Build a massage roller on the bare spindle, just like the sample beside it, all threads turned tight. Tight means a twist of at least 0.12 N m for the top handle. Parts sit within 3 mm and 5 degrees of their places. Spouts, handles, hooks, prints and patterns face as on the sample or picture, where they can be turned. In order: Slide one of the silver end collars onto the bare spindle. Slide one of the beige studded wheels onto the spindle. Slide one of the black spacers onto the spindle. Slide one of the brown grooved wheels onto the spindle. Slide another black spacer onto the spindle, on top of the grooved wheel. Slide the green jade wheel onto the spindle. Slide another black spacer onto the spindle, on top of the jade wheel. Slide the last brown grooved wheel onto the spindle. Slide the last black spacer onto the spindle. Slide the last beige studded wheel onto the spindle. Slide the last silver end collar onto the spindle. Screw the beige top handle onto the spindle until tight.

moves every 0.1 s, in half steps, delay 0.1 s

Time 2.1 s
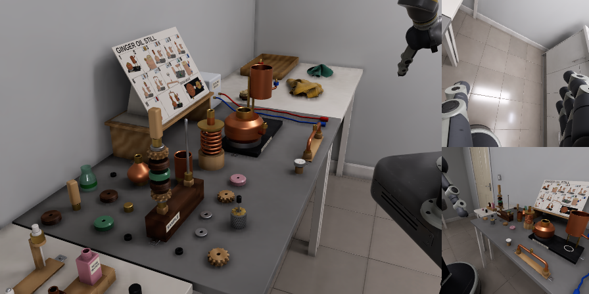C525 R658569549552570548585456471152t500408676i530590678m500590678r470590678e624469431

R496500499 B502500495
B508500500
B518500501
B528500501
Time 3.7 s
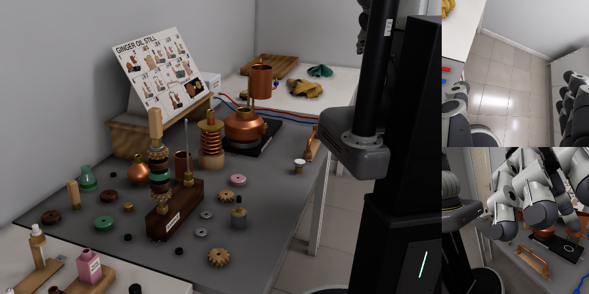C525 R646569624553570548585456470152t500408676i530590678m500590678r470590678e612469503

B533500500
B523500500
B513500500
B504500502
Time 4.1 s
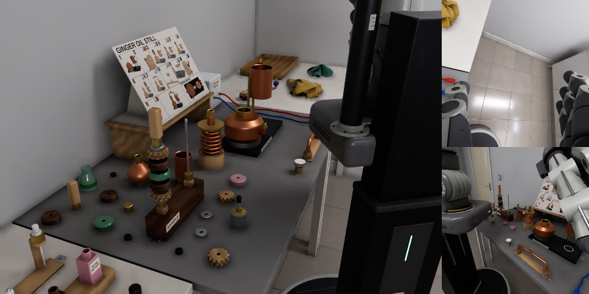C525 R643569637553570547585456470152t500408676i530590678m500590678r470590678e609469518

B500500508
B499500518
R500500500 B499500528
R498500500 B500500537
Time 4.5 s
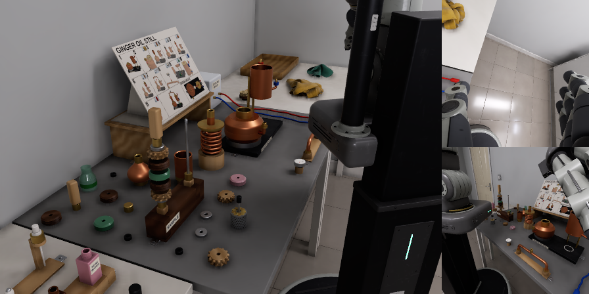C525 R638569638551570550586456473152t500408676i530590678m500590678r470590678e608469519

B500500545
R498500502 B500500553
B500500560
B500500565
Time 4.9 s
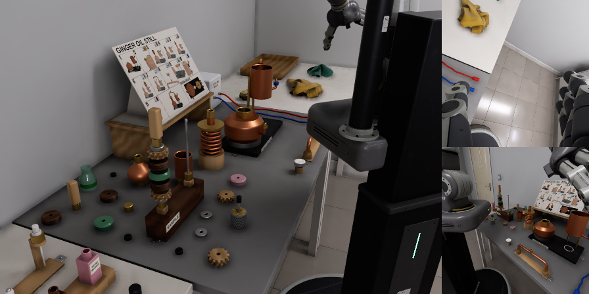C525 R616569640543570557589456486152t500408676i530590678m500590678r470590678e605469518

B500500570
B500500574
R498500500 B500500577
B500500578
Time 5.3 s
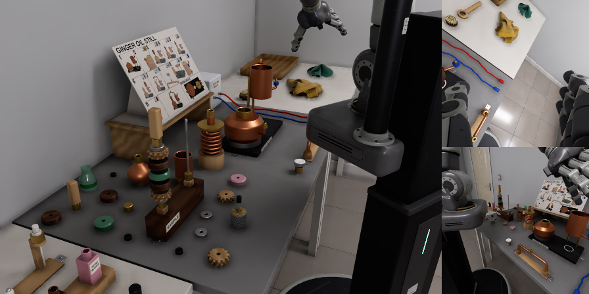C525 R589569638532570564590456504152t500408676i530590678m500590678r470590678e600469517

B500500578
B500500577
B500500575
B500500571
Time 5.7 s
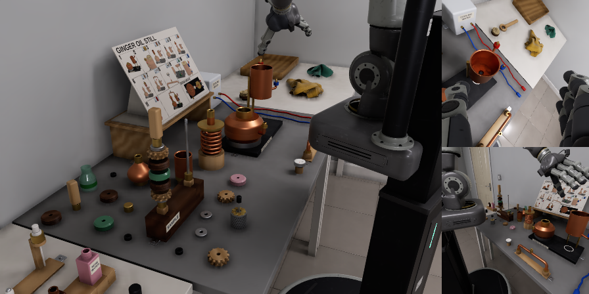C525 R551569627513570570586456528152t500408676i530590678m500590678r470590678e596469513

B500500567
R502500500 B500500561
B500500554
B500500546
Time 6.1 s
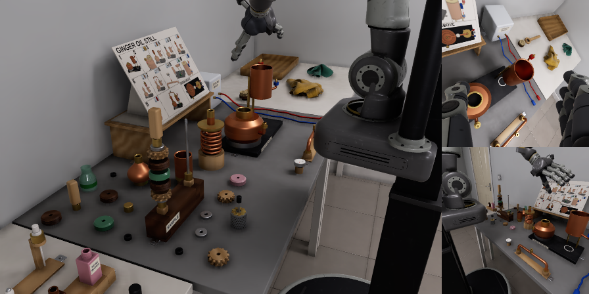C525 R528569614500570571579456543152t500408676i530590678m500590678r470590678e593469510

B500500537
R502500500 B500500528
R502500502 B500500519
B500500510
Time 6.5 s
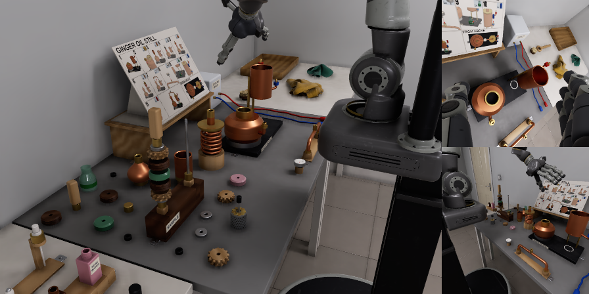C525 R514569602491570571573456552152t500408676i530590678m500590678r470590678e591469507

R502500502
hold
hold
hold
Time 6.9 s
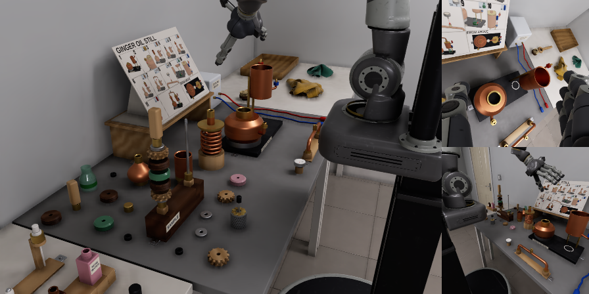C525 R514569602490570571573456553152t500408676i530590678m500590678r470590678e591469507

Ri500501500
Ri500507497r500507497
Ri500517491r500517491
Ri500522487r500523487
Ri500517490r500522486
Ri500515489r500515489
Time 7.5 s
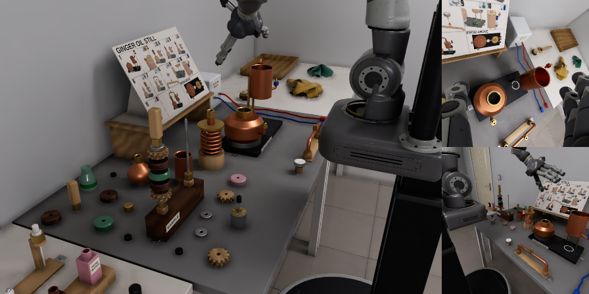C525 R514569602490570571573456553152t500408676i530602673m500590678r470601673e591469507

Ri500511491r500511492
Ri500509493
Ri500506496r500504497
R500500498t500505500m500495500
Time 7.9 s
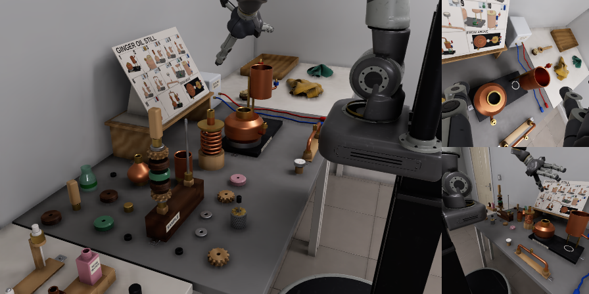C525 R514569602490570571573456553152t500407676i530622659m500590678r470624658e591469507

R498502489498494500500t500512500m500488500
R496504477496488499500t500511500m500489500
R494506461494480499500t500510499m500490499
R492508450490472496500t500508499m500490499
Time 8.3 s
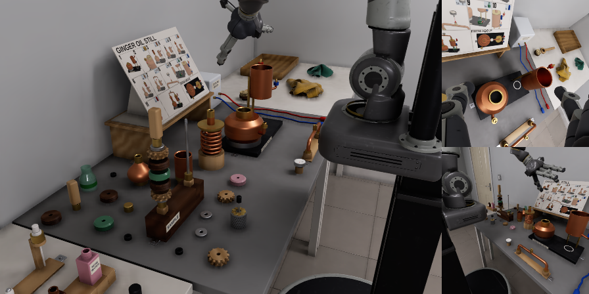C525 R513569599488571569570457557138t500418677i530625657m500579679r470625657e593469506

R489512442489468494500t500507500m500489500
R488514435489466494500t500506500m500488500
R486516433489466494500t500507500m500488500
R486518433489464494500t500507500m500488500
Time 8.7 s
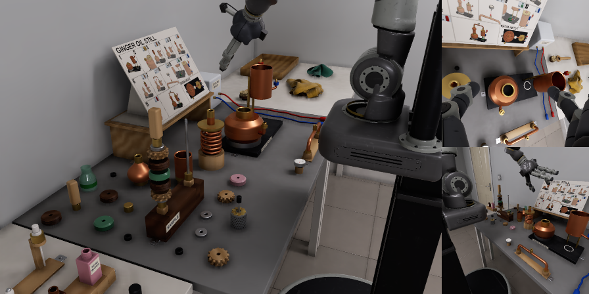C525 R511572586475576560552459575117t500426676i530625657m500566678r470625657e601469502

R484520433489464492500t500508499m500488500
R484520433489464492500t500509499m500488499
R486520433491464493500t500509500m500488494
R488520433491464491500t500509500m500488488
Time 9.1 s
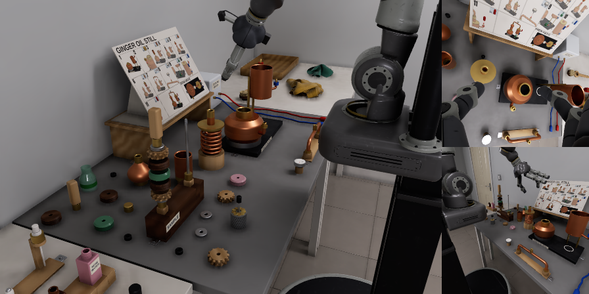C525 R508576572466581547531462587096t500434676i530625657m500553678r470625657e607469501

R490522434491464491500t500510500m500487484
R490522434493464491500t500510500m500489489
R492522434494464489500t500510498m500496494
R493522432494464489500t500512491m500497498
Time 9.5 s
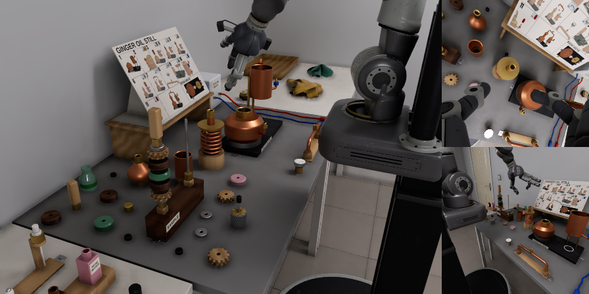C525 R505581557461586533503466594068t500444676i530625657m500535663r470625657e611470503

R494522432496464489500t500512487m500497500
R498522433498464488500t500512485m500498500
R502522434498464488500t500510490
R502522434498464489500t500504500i500498501m500492497r500498501
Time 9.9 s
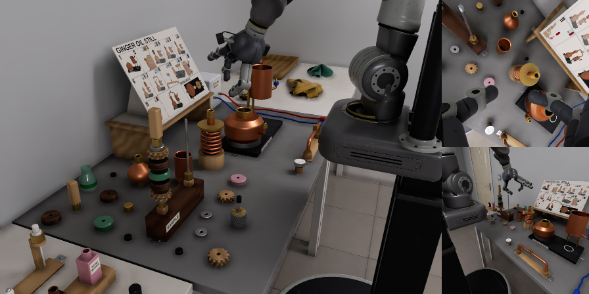C525 R504585542461590520474469591048t500460666i530625657m500530660r470625657e610470506

R504520434498466489500t500495504i500500499m500499500r500500499e498500516
R509520433500466490500t500499499i500501499r500501499
R509520433502464490500t500502496
R511520433502464488500m500502500
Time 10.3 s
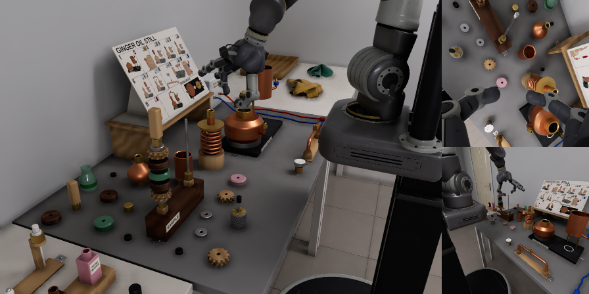C525 R505591524466594508444473578041t500463661i530624657m500528660r470620661e609470508

R510522435502464488500t500503499
R510522437502464490500t500504499i500499501m500497499
R510522437504464490500t500502500m500501500r500503497
R510522437503464492500m500501500
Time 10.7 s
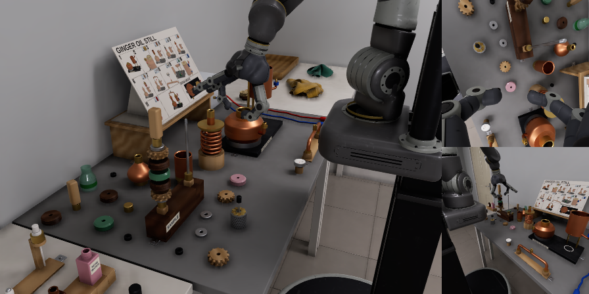C525 R508596509472596502423476559038t500467658i530625657m500529660r470622659e605469508

R508522438503464492500
R507524440505464493500i500500499
R507526442505464493500
R505526444505464493500i500501499
